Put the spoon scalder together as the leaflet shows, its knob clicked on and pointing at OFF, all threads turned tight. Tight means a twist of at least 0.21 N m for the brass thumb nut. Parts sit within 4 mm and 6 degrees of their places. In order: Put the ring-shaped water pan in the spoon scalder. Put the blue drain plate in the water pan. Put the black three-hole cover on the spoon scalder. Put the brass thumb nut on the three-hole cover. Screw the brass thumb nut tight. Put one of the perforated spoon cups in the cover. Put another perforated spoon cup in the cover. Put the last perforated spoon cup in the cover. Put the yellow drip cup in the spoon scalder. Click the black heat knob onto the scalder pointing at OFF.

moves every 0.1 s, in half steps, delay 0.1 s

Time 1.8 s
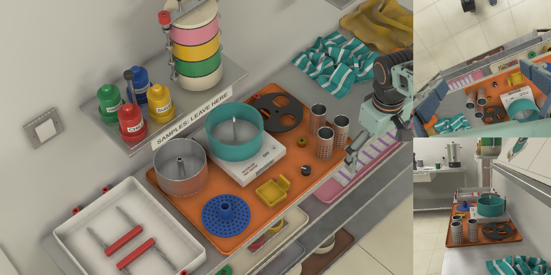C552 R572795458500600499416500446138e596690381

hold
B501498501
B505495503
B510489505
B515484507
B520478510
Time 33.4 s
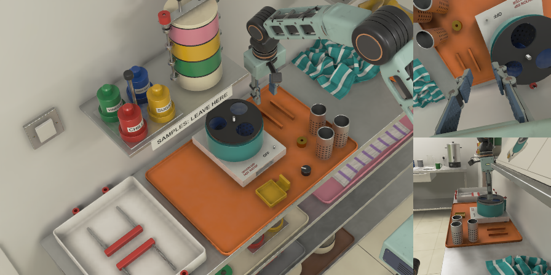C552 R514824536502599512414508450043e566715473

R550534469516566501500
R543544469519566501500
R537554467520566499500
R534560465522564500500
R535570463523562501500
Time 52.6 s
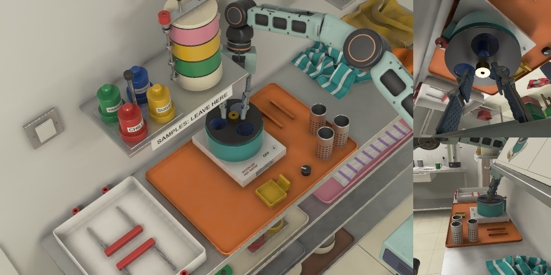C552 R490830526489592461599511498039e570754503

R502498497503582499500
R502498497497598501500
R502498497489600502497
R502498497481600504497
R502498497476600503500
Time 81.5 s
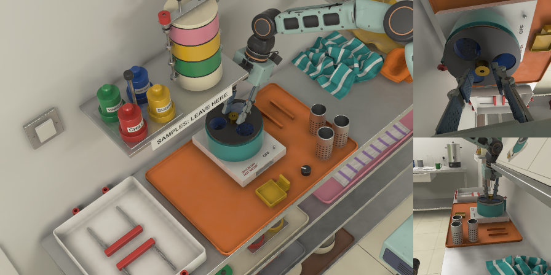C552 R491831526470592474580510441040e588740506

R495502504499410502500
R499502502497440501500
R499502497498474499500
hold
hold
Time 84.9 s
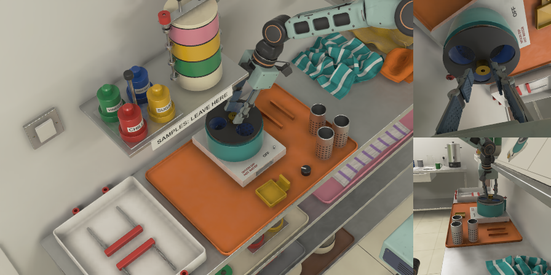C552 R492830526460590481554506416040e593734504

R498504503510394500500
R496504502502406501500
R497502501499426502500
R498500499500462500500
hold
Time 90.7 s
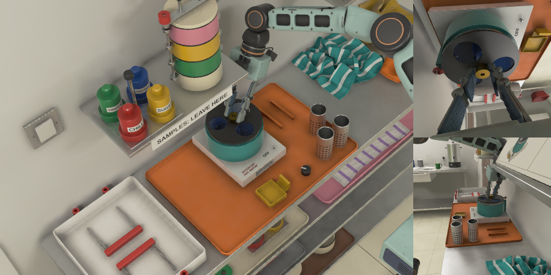C552 R492832526471589464577500437028e586748508

R501496496499558502500
R499496497500558500500
R499496497498560499500
R501496498497554501500
R503496499499534502500
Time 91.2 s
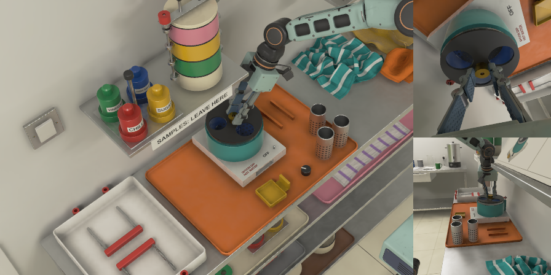C552 R492832525457589485533501406030e594731502

hold
hold
R502496501500502500500
R503496499500516500500
R501496498500530500500
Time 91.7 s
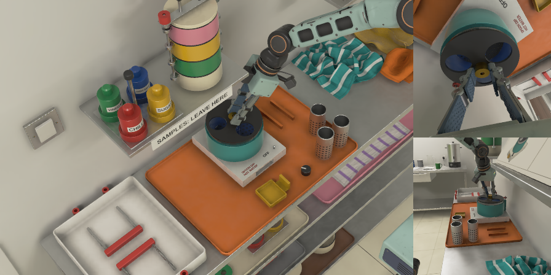C552 R492832525454589492518500402029e594726499

R501496496500534500500
R499498497500530500500
R501498498499520502500
hold
hold
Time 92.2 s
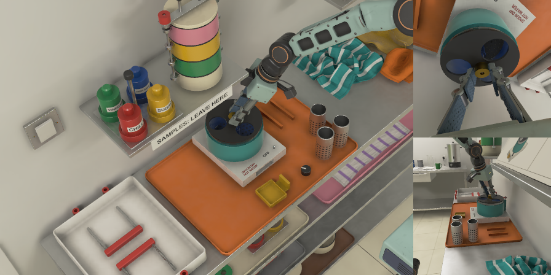C552 R492832525454588503495501400029e590719492

R501498498498504499537
hold
hold
hold
R500500500
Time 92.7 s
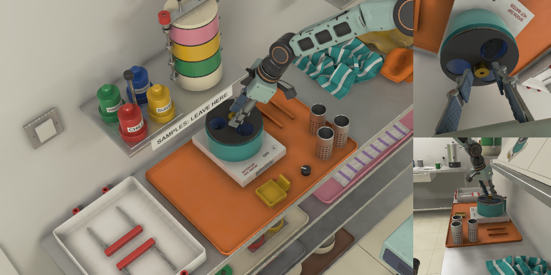C552 R492832524454589504493500400049e590719492

hold
R502498501
R507488500
R516476498
R526476498500494500500
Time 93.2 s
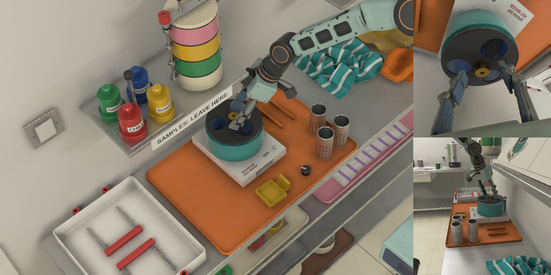C552 R493831524454589504493500400066e590718491

R536482500498488499500
R558496503497476498500e567514529
R583506503496464499500
R599512504493454500500
R604512500493450503500
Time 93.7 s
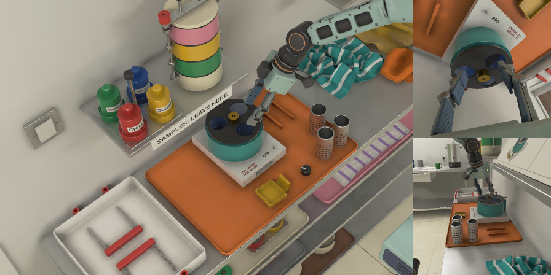C552 R506828524455589494510499400066e605719495

R602514499492450504500
R605516499493450507500
R605518499492448509500
R606520497490448510500
R600520498490452515500
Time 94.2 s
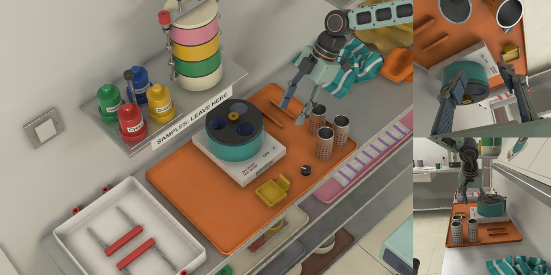C552 R534831524459585468554495416066e630732504

R595520499490456515500
R579518501493462514500
R557514498495472511500
R532514495495482507500
R513514495
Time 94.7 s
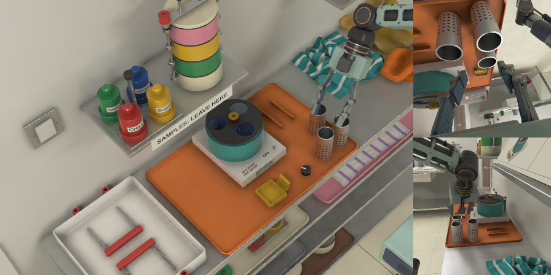C552 R557836524463577447581499442066e644747507

R502508494500496500500
hold
hold
hold
R495508497498502499500
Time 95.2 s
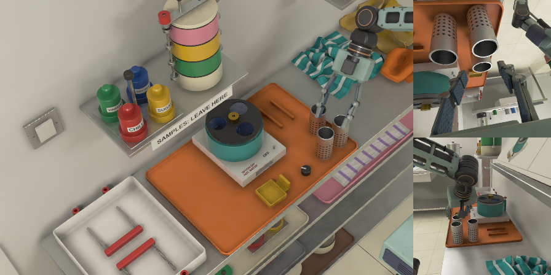C552 R559837523464576445584500445066e644749507

R491518489
R488526482
R486526481501500498500
R488522485
R491516489
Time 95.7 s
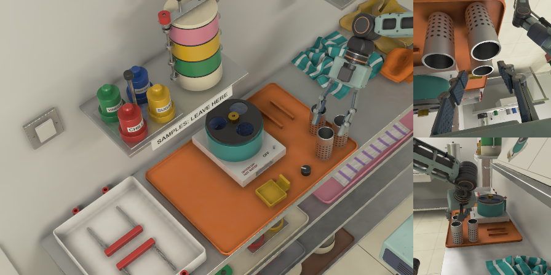C552 R556842520465576445583499445066e643751508

hold
R499502497
hold
hold
R500500500500500500479
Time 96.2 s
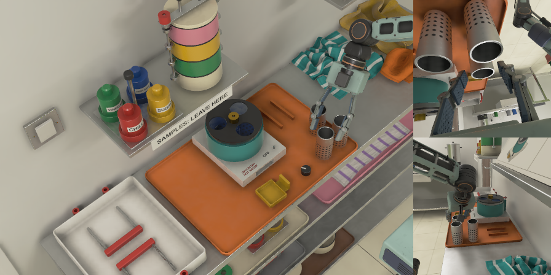C552 R555844518465576445583499445066e643751509

hold
hold
hold
R500498500
R499488502
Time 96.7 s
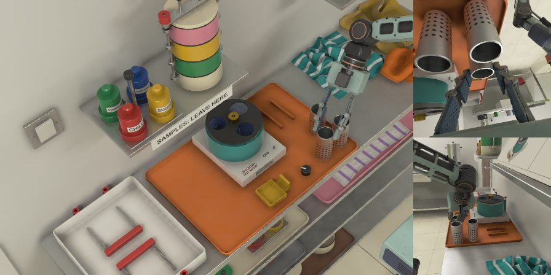C552 R555844518465576445583499445047e643751509

R494472498500500500497
R477452494500504500497
R458436491501506498497
R441430491502508497500
R428428492499510497500
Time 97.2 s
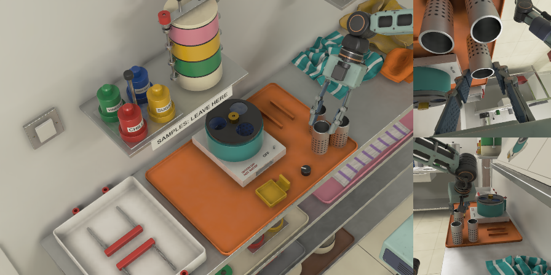C552 R551835517464576447582499443047e641745507

R426430495498510499500e461472497
R424432501498510499500e458478501
R421434506497510501500
R416438510496510502500
R412446515496510502500
